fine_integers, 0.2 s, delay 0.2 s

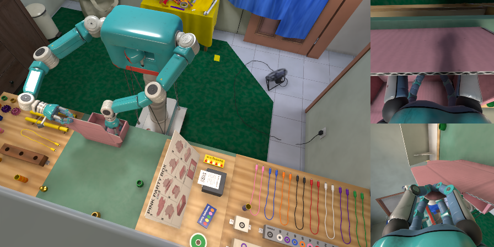R 560 -213 276, -1 91 -41, -73 -29 -62, 0, tips 0 -7 123, 8 0 123, 0 7 123, -7 0 123. L 472 -88 20, 22 -1 -98, -66 73 -16, 52, tips 0 32 123, 32 0 123, 0 -33 123, -33 0 124. Base. Camera 933 481 1253, -45 -11 -88, -25 97 1
55973,-21261,27591,-18665,7989,5313,44,0,-675,12269,772,0,12254,0,709,12272,-731,0,12323,47163,-8768,1996,-10733,27326,-1350,5163,0,3185,12254,3181,0,12276,0,-3318,12318,-3333,0,12353,0,0,0

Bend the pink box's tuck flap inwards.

55477,-21359,27455,-18925,6537,3055,0,0,1586,10591,-2212,0,9667,0,-2452,9597,2545,0,9535,47123,-8796,703,-10798,27209,-1508,6248,0,4314,12553,4277,0,12579,0,-3329,12313,-3344,0,12348,-22,0,0
